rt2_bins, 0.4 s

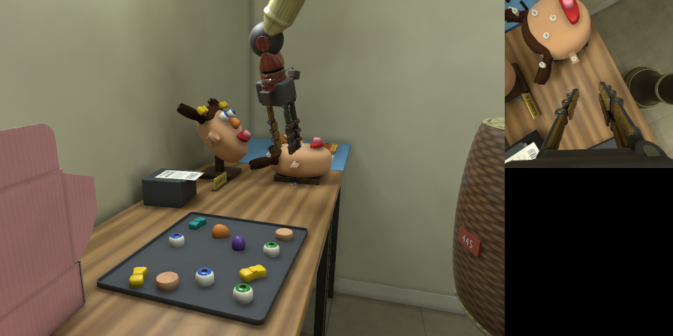R 478 -443 164, -20 -24 -95, -77 64 0, 43. Camera 533 557 360, 4 -97 -26, -100 -4 0

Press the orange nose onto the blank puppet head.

0 172 201 109 144 113 64 171
